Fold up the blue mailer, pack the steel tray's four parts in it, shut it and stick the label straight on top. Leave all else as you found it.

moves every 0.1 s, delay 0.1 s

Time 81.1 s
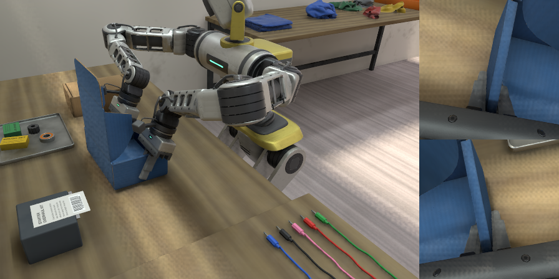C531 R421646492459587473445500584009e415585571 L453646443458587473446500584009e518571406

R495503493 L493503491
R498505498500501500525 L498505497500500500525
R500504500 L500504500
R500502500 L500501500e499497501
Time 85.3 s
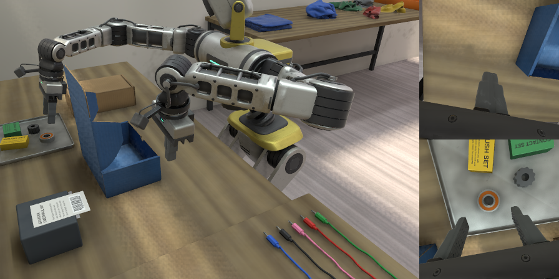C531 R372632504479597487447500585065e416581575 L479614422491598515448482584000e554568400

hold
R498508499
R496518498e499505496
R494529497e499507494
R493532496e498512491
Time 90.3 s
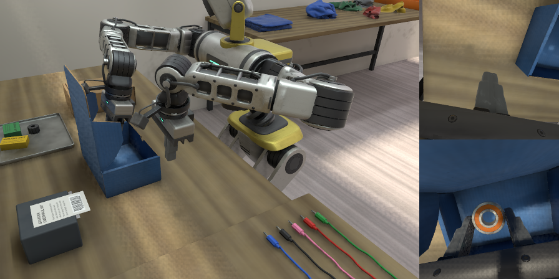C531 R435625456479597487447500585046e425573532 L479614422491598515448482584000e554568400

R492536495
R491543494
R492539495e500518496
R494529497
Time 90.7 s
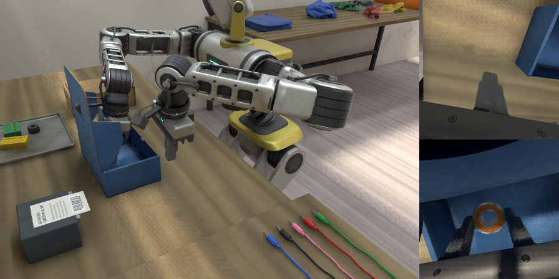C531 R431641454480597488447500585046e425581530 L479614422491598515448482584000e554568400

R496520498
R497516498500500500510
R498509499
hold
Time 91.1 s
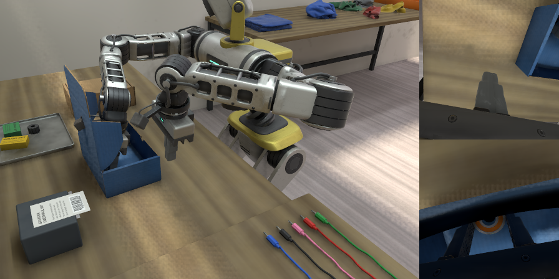C531 R430650453480597487447500585056e425585529 L479614422491598515448482584000e554568400

hold
R500498500
R502489501
R505478503
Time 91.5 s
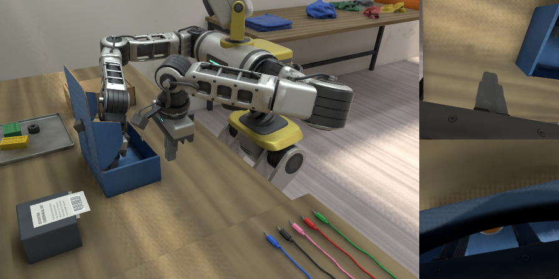C531 R430648453480597487447500585056e425584530 L479614422491598515448482584000e554568400

R508463505
R511453508e500473506
R517453514e499471511
R522461522500500500503
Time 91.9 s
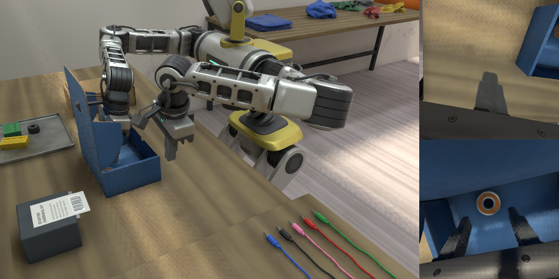C531 R435630457479597487447500585056e424574533 L479614422491598515448482584000e554568400

R526476534
R525488543
R511495549
R493497551501500500503e488497547
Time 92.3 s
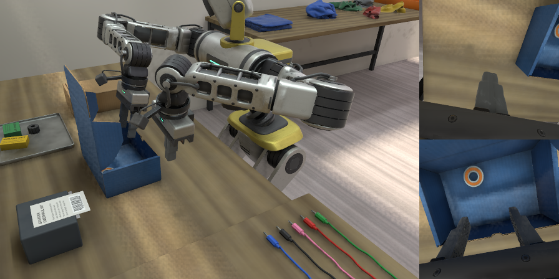C531 R443623474479597487447500585059e420569545 L479614422491598515448482584000e554568400

R481499551e489500555
R477500551e493502557
R475499551
R473499549500500499504
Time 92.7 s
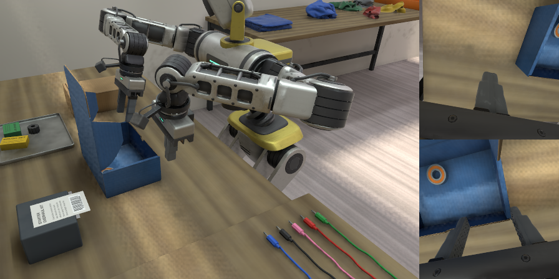C531 R434622495479597487447500585062e417570569 L479614422491598515448482584000e554568400

R468499544
R461499537500501500500
R454500521500504502500
R448501505500506503504
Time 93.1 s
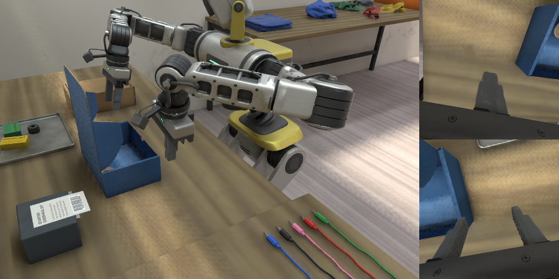C531 R418622510479597486448501586066e419575589 L479614422491598515448482584000e554568400

R446502493500507503500e497502491
R446502487500506502500e495500483
R446502484499506502500e494500478
R446502483499506503504e494500475
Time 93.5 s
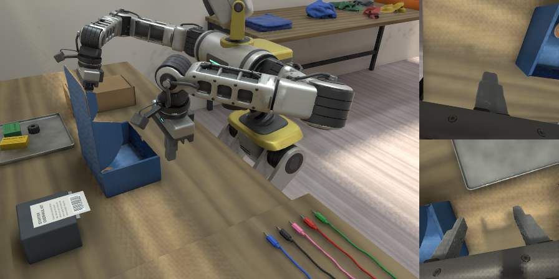C531 R395623506475596488457500590070e418576583 L479614422491598515448482584000e554568400

R446501483499506503500e494501472
R446501483499506503500e495500469
R446502482499506503500
R447503482499506504500
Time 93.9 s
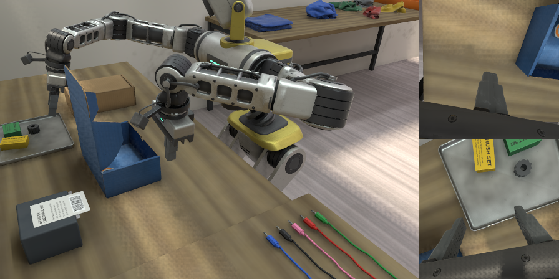C531 R372623499471595490465499594074e416576571 L479614422491598515448482584000e554568400

R450508483498507504500
R454514485498507503489
R468521489499505502500
R483522493500503502500
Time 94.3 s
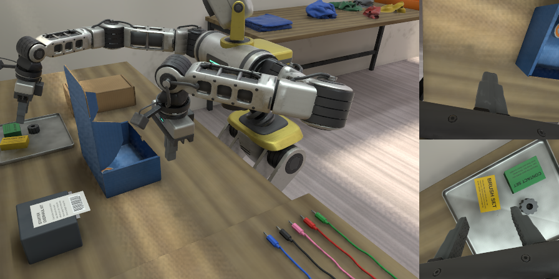C531 R354629493467594491473500596063e416580555 L479614422491598515448482584000e554568400

R494514497
hold
R500501499499500501500
hold
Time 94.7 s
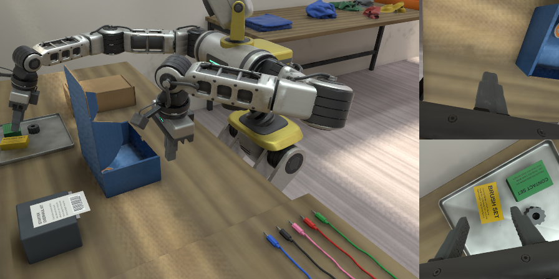C531 R352633492465593491474500597063e416582554 L479614422491598515448482584000e554568400

hold
R498508499
R495518499
R491528498
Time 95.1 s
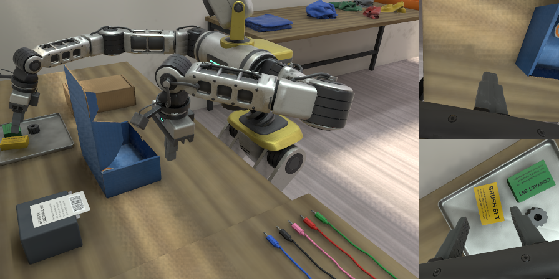C531 R351636492465593491474500597063e416584553 L479614422491598515448482584000e554568400

R489531497
R491528497
R493520498
R496511499
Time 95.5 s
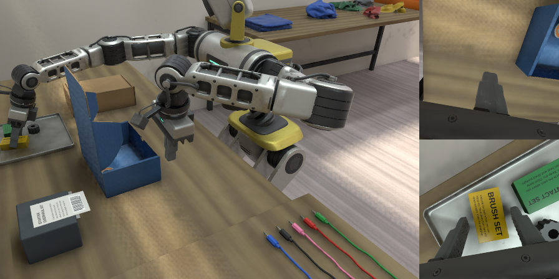C531 R347648491465593491474500597063e418591546 L479614422491598515448482584000e554568400

R498505499
hold
hold
R500500500500500500476
hold
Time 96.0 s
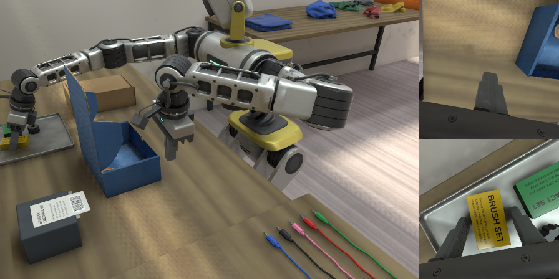C531 R347649491465593491474500597063e418592545 L479614422491598515448482584000e554568400

hold
R500500500500500500492
R500498500
R501490500
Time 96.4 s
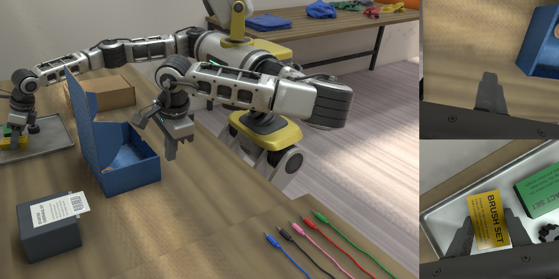C531 R347649491465593491474500597043e418592545 L479614422491598515448482584000e554568400

R501480501e498487505
R501469501e499482505
R502460501e498477503
R506453502
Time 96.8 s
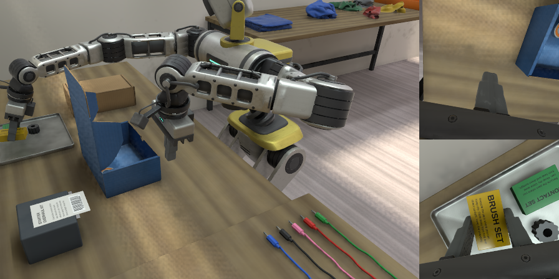C531 R347637491465593490474500597043e417585547 L479614422491598515448482584000e554568400

R512452504
R524465507500498500500
R535482510500495500500
R544493513500494499500
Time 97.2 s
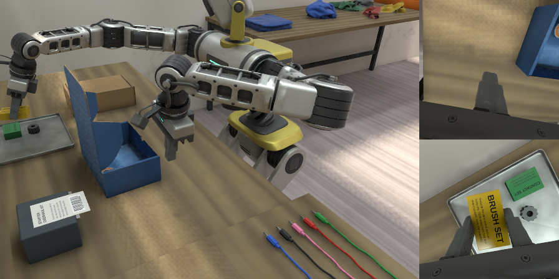C531 R357622494465593489471500596043e416577560 L479614422491598515448482584000e554568400

R550497515500494499500
R554500515500494499500e503496541
R554501515500494499500e505496537
R554501515501494499500e506498533
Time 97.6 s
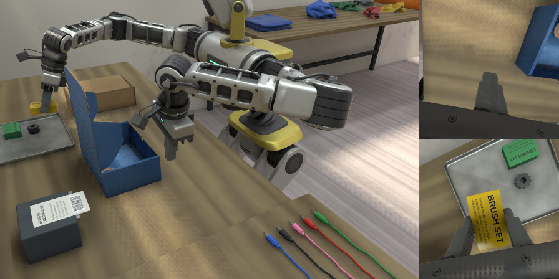C531 R378621501466593486463500593043e417575577 L479614422491598515448482584000e554568400

R555501515501494499500e506499528
R555501515500494499500e507499526
R554501515500494499500
R555501514500494499500
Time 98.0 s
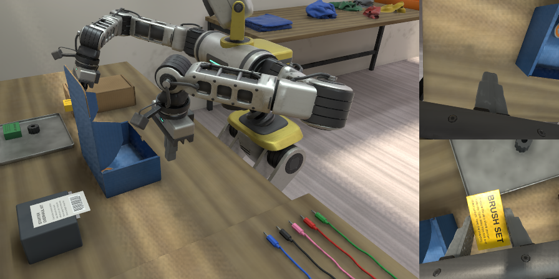C531 R401622508468593484455500589043e419575589 L479614422491598515448482584000e554569400

R555500510500493500500
R554501500500494500500
R550501485500496499500
R544502470501497499500e490486456
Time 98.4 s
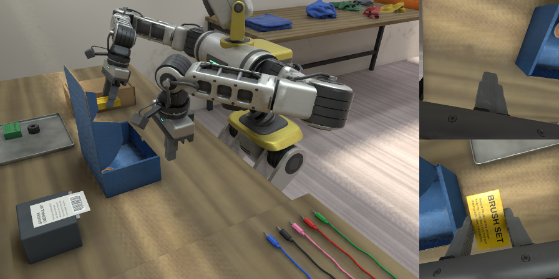C531 R423622508469593481448500585043e419574587 L479614422491598515448482584000e554568400

R535502459
R529502452
R527502450499500499500
R526501449
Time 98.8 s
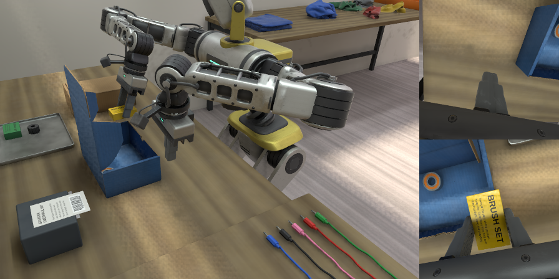C531 R437623489470594482447499585043e417569561 L479614422491598515448482584000e554568400

R525501450e510495443
R521502450e515496445
R514504449
R506505454
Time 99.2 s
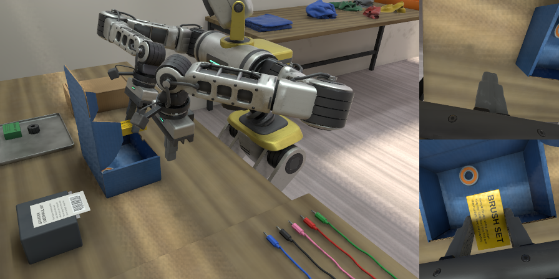C531 R446624468470594482447500585043e423568538 L479614422491598515448482584000e554568400

R497505465
R493503478
hold
hold
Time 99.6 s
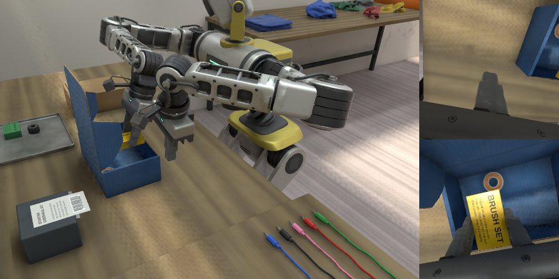C531 R445625457470594481447500585043e426570530 L479614422491598515448482584000e554568400

hold
R500510500
R500522500
R500536500
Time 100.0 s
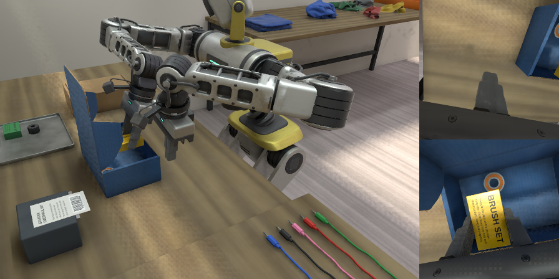C531 R445629458470593481447500585043e426573530 L479614422491598515448482584000e554568400

R500542500e499518496
R500538500
R500528500
R500521500
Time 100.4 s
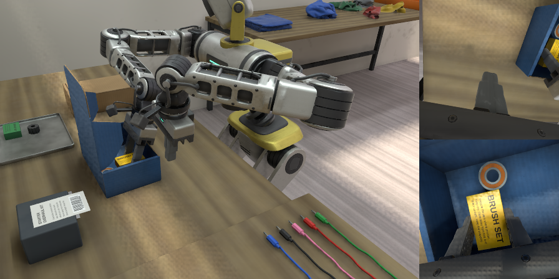C531 R445645458470593481447500585043e425580529 L479614422491598515448482584000e554568400

R500516500500500500510
R500509500
hold
hold
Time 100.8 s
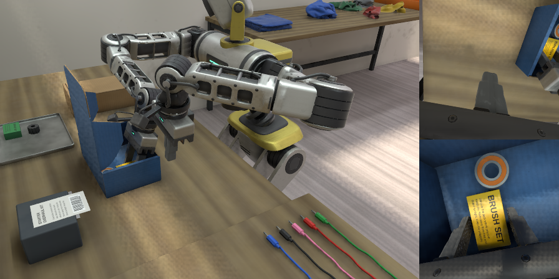C531 R445649457470593481447500585053e425583528 L479614422491598515448482584000e554568400

R500498500
R500490500
R500479500
R500464500
R501454502e501474505
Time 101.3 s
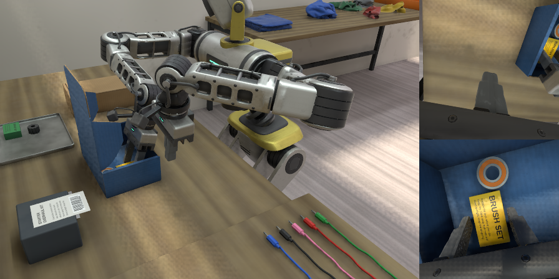C531 R445643457470593481447500585053e425579529 L479614422491598515448482584000e554568400

R504453509e500472509
R505459519
R502474534
R496487545500500500503
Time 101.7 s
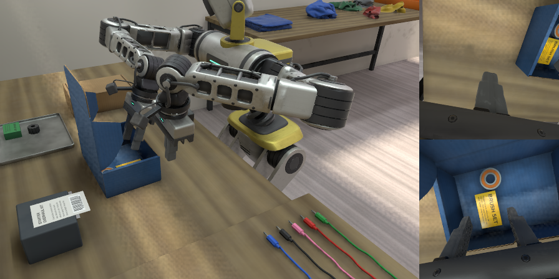C531 R447625463470593481447500585053e424569536 L479614422491598515448482584000e554568400

R487496549
R480499548e487499552
R476499548
R475499548
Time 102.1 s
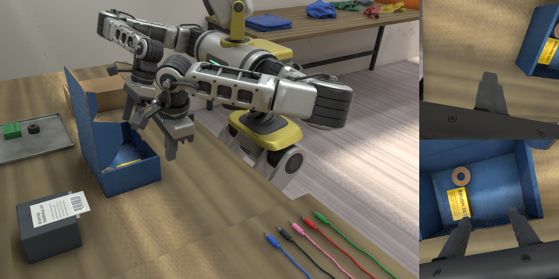C531 R440623483470593480447501585056e418569558 L479614422491598515448482584000e554568400

R475499547
R475499546501500500503
R471499544
R466500539
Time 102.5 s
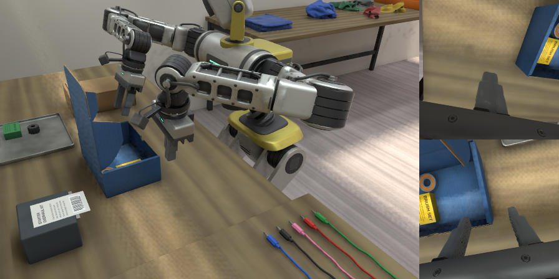C531 R429622503470593480446500584059e418573583 L479614422491598515448482584000e554568400

R458500530501501499500e512509542
R452500521502501498503e510505528
R449501512
R448501506502500499500
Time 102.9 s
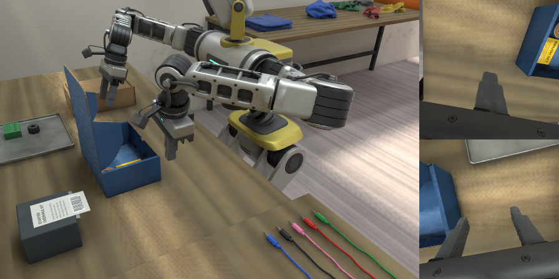C531 R411622515472594482447500585062e422576597 L479614422491598515448482584000e554569400

R447501503501500498500
R447501502501500498500
R447501502501500498500
R447501502502500499503
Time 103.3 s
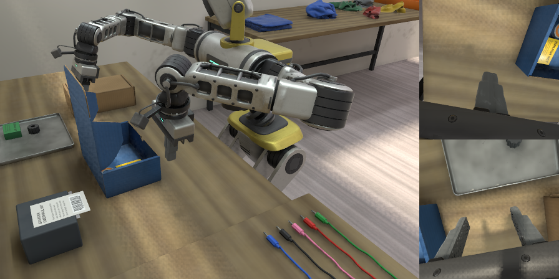C531 R388622516475595484447500585062e420578593 L479614422491598515448482584000e554568400

R447501502502500499500e493496479
R448502501501500498495
R451508500501500498500
R458517499501500499492
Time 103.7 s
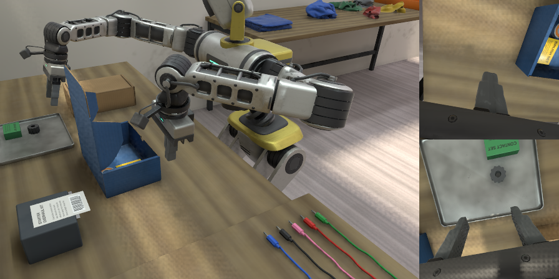C531 R366623517478597486447501585060e417578583 L479614422491598515448482584000e554568400

R473522497501500499500
R488521496
R496513496
R499505498
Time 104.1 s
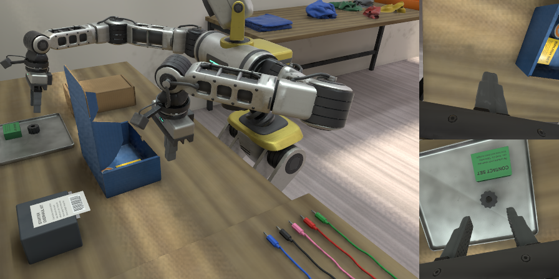C531 R356632516480597487447500585052e416581576 L479614422491598515448482584000e554568400

hold
hold
R498509499
R495519498
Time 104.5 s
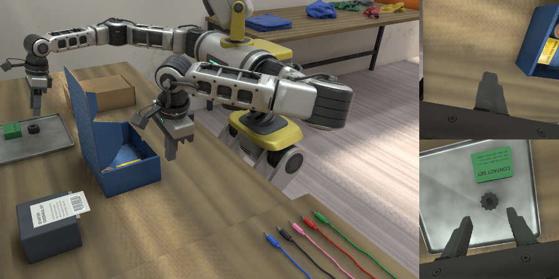C531 R356632516480597487447500585052e416582576 L479614422491598515448482584000e554568400

R493529497
R492532496
R493529496
R495522497
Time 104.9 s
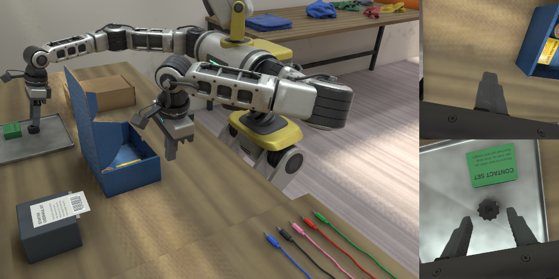C531 R353645514480597487447500585052e415588572 L479614422491598515448482584000e554568400

R498512499
R499505499
hold
hold
